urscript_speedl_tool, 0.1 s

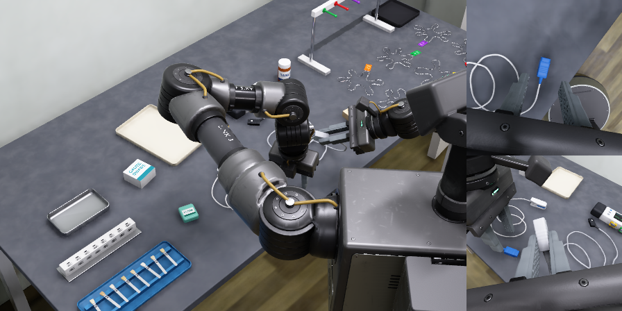R 209 1102 1203, -86 46 22, 3 -37 93, 14. L 136 1191 1141, 9 98 19, 91 0 -42, 42. Camera 1262, -1 70 72, 100 1 0

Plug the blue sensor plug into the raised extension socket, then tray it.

speedl(in_tool([0.004, -0.013, -0.001, 0.41, 0.06, 1.00]), a=5) # right
rq_move(254) # right
speedl(in_tool([0.001, 0.000, 0.000, 0.00, 0.00, 0.00]), a=5) # left
rq_move(157) # left
